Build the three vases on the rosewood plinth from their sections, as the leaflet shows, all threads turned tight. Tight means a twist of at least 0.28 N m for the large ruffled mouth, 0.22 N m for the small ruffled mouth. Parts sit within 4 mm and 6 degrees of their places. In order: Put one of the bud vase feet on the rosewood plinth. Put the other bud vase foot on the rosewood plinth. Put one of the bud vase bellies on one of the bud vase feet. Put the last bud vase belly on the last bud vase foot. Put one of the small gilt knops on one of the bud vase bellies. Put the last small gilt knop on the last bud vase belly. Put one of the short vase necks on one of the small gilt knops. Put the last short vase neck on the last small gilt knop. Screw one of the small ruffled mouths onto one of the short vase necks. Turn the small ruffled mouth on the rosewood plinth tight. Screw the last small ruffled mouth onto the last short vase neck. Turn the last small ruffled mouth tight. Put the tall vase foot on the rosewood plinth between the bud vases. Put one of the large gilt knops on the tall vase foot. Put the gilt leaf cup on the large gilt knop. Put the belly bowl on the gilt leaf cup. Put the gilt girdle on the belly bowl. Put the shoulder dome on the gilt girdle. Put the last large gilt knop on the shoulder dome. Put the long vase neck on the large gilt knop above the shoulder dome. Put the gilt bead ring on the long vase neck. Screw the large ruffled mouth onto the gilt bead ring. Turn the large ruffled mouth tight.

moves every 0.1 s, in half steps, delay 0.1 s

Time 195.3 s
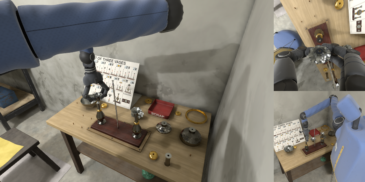C533 R439634439506600497577497564016t500477658i515515660m485517660e522514392

R485514515502470502500
R490516510502474502500
R496512503502486500500
R500508498
R499506496
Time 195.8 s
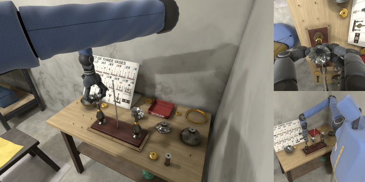C533 R436638443506600499563497578016t500477658i515515660m485517660e520516395

R497508496
R497508496
R500508498
R500506498
R499502496
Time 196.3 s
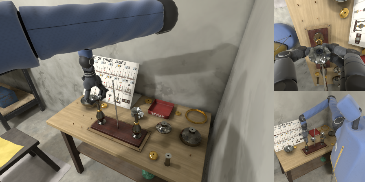C533 R436641443506600500563496578016t500478658i515515659m485517660e519516396

hold
hold
R499498496500538502500
R499498496500578500500
R500496498500596500500t500505499m500491496
R500496498500602500500e504506499
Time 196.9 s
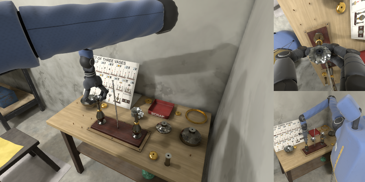C533 R436641443505600498581497559015t500478658i515515659m485517660e519516396

R500498498500602500500
R500498498502606500500
R500498498502606500500
R500496498500600500500
R500496498500600500500
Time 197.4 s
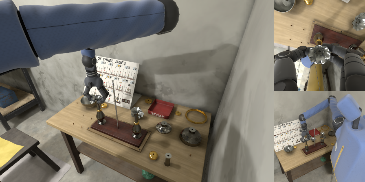C533 R436641443502600495595497469015t500478658i515514659m485517660e520516395

R500496498500602500500e506502489
R498496498500600500500
R500496498500600500500
R500496498500602500500
R500496498500600500500
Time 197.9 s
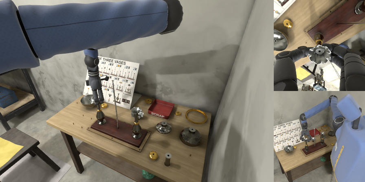C533 R437641443497600495533496406015t500478659i515515659m485517660e522515392

R500496498500600500500e507502486
R500496498500600500500
R500496498500598500500
R500498498500596500500
R500496498500596500500
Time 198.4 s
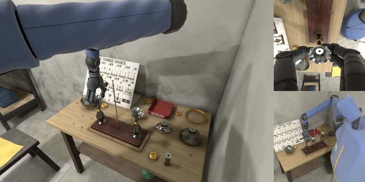C533 R437641443494600499453496412015t500478659i515515660m485517660e524514388

R500496498500596500500e505504493
R500496498500596500500
R500496498500596500500
R499498496500592500500
R499496496500592500500
